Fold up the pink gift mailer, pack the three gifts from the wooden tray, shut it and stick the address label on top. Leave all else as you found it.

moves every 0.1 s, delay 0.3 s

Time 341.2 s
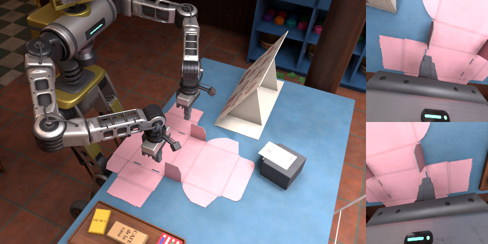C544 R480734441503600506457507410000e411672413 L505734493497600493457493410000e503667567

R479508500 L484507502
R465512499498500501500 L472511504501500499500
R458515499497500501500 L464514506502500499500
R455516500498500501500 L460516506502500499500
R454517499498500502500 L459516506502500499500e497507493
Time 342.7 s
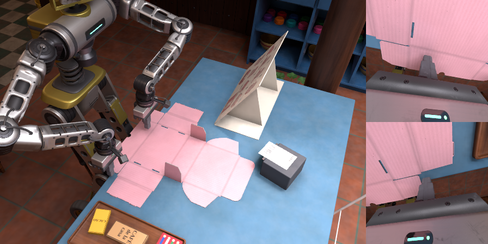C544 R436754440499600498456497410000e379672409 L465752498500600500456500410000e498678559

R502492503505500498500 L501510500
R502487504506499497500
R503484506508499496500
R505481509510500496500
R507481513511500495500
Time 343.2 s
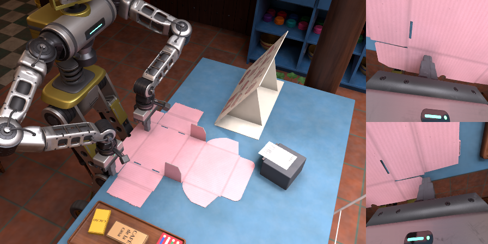C544 R437755442500600500456500410000e380672409 L465756498500600500456500410000e498680559

R510484519512500494500
R512489524512499494500
R515495529511499495500
R515500528509500496500
R515503528508500496500e515507499
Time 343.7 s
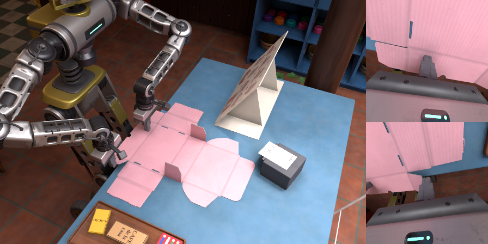C544 R439746446508599515456517412000e373668409 L465756498500600500456500410000e498680559

R514508526 L501504502
R514513524500500500500 L503492504
R511518521495500503500 L509485517
R507521516491500505500 L518485535501500500500
R504521509489500505500 L525492549501500499500e515484548
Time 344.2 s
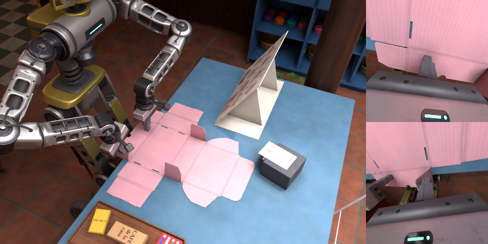C544 R447746461514594530459533415000e380672409 L465756498500600500456500410000e498680559

R502519504488500505500 L527496554501500499500e512483554
R501515501491500504500 L524499549
L519507538502500500500
L513514523
L506518508
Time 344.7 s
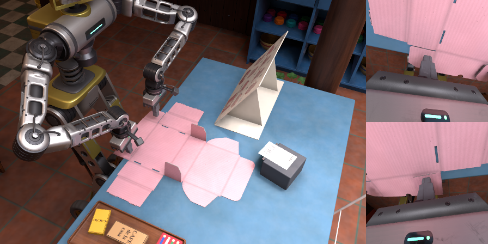C544 R450755468507599514457516411000e396681412 L474750517501600501456501410000e504673579

L501515498
L497507491
L496499491499500500500
L498497494498500501500
L498492494495501503500
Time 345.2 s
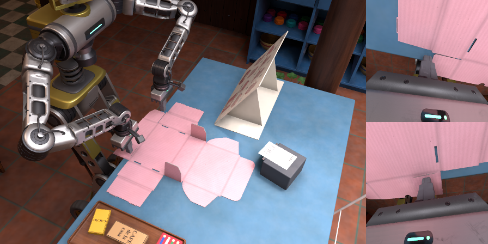C544 R450755468506599510457512411000e398682412 L479757528501600502456503410000e503675589

L498486493493501504500
L497482491491500504500
L496481488490500505500
L493482484489500506500
L491484479488500506500e500495507
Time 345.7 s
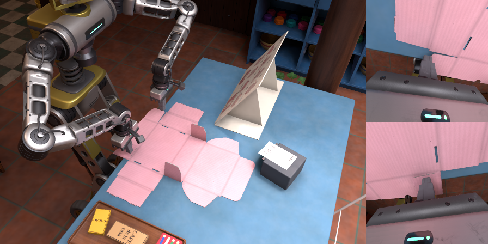C544 R450755468506599510457512411000e399682412 L479754527500600500456500410000e503674591

L489489474488500506500
L486496470489500506500
L487501471491500505500
L487503471492500504500
R500507500503500500500 L488508472
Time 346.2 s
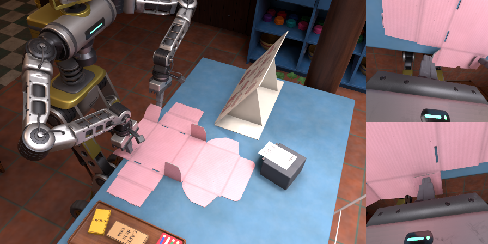C544 R450755468506599510457512411000e399682412 L475745520491598480457478412000e503671596

R500493500507500498500 L489513474500500500500
R498480496508500497500 L490518478505500498500
R495470489504500497500 L492521485509500495500
R492470484499500500500 L495520491511500494500e495503463
R490473481495500502500 L498516496511500494500
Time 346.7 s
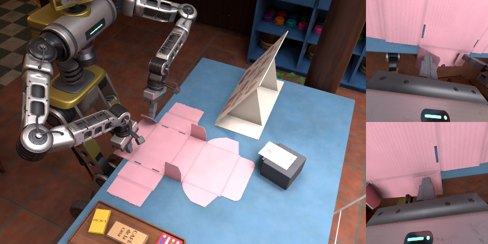C544 R450754468506599515457516411000e396681411 L468748505486595471459468415000e503678586

R491475483493500504500 L500504499
R494477488492500505500 L501491502498500502500
R498482494493500504500e509491498 L502479505494500504500
R500491498 L506472511495500502500
L508472516500500499500
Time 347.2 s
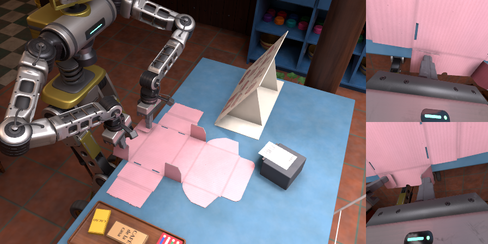C544 R446740461507599513457515411000e388672409 L466755500494599487457485411000e501679569

L510473519505500497500
L508475517508500497500
L506476512509500496500e503478494
L503482506507500497500e501483490
Le500490493
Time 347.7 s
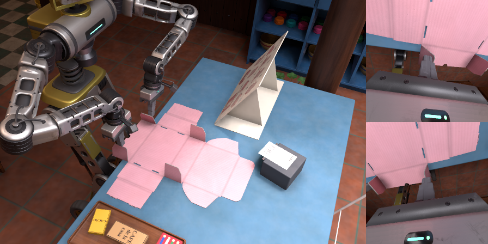C544 R445734458503600506456507410000e390669408 L469741507493599484457483411000e504672579

L500499500501500500500
hold
hold
hold
hold
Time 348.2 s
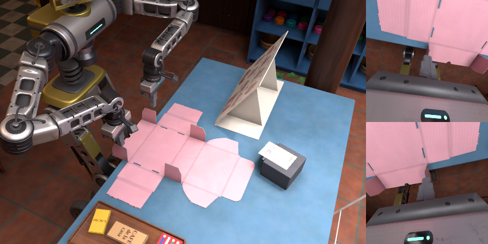C544 R446734458503600506456507410000e390669408 L471734510497600494456493410000e505665577

L500501500
hold
L500501500
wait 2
R514501501499500500510 L488500504501500499500
R531502502498500501526 L476501509503500498500
R546503502497500501500 L465504513504500498500
R553504503497499501522 L460509515504499498500
R552510506497499501500 L470521511503499499500
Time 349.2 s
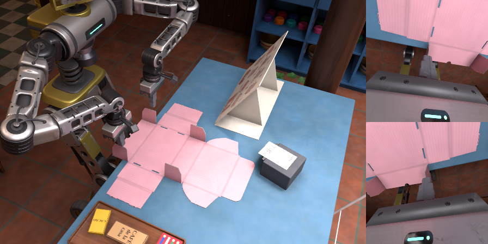C544 R448734459503600506456506410007e392670408 L469734511497600494456494410000e505665576

R545519508497500501521 L485531505
R527533511 L495531501
R509541513 L498524500
R499538509e505516508 L499513499
R498529503e502510505 L501505499
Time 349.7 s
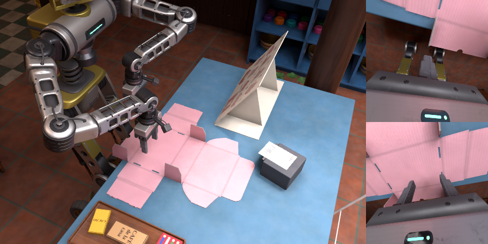C544 R473739461500600501457500410069e417676416 L454742516500600500457500410000e502672567

R499520500 L508499496
R499515500 L515497493
R500512500 L514492493
R500516500 L512488494e504487502
R500517500 L514484493
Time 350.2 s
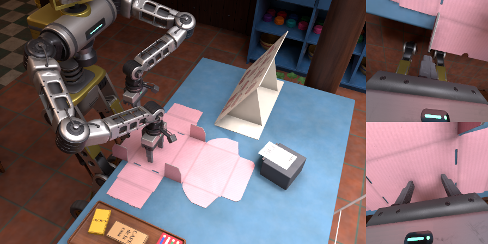C544 R475756465500600500457500410069e421683421 L454749515500600500457500410000e501676567

L519483491
L524484489
R501502499 L501502499500500500500
hold
R501502500500500500500 L495506502
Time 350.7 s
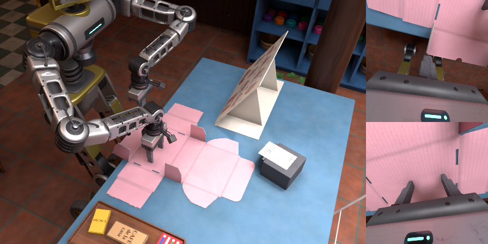C544 R475756465501600500456500410069e421683421 L459743513499600500457500410000e503670569

hold
hold
R500501500
hold
R499500500
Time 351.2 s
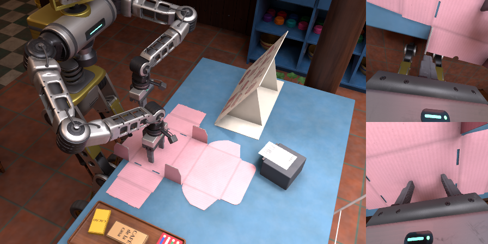C544 R476756465500600500456500410069e421683421 L460742512499600500457500410000e503671569

R499501500 L500500501
R500504499 L497502506500502500500
R500507499 L495506509500504499500
R500510499 L497513507
R500512499 L499517502
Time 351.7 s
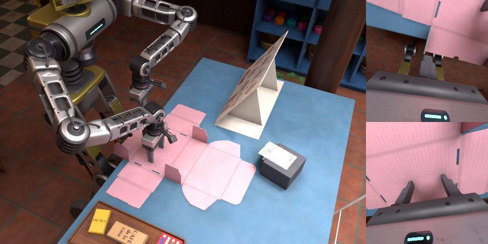C544 R476756465500600500456500410069e421683421 L460742513499600500457500410000e503670569

R500513499 L501512500
hold
hold
hold
hold
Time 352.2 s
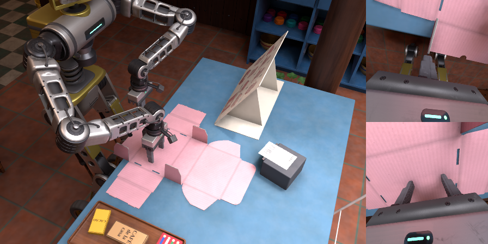C544 R476756465500600500456500410069e421684421 L459748515500600500454500411000e502674570

hold
L502500498
L503500498
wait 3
L504500498
L507499496
